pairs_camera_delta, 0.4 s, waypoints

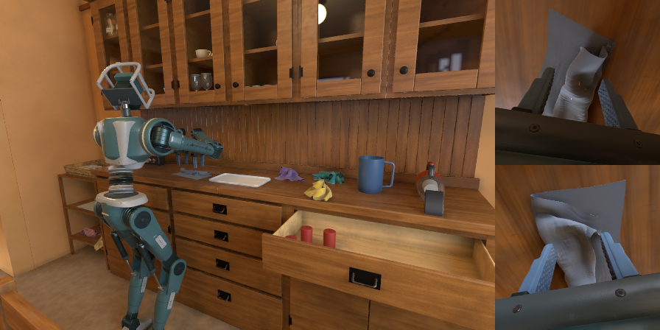R -317 1 1764, 3 98 20, -53 18 -83, 56. L -446 -12 1855, 3 98 19, 56 -18 81, 56. Base. Camera 599, -3 -98 -20

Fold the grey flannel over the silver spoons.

R: position x=-5 y=+11 z=-24 rotation rx=-0.8 ry=-25.7 rz=-5.4 | L: position x=-17 y=+8 z=-5 rotation rx=+0.9 ry=+26.6 rz=+5.0 | base forward=+0 left=+0 turn_left=+0.0
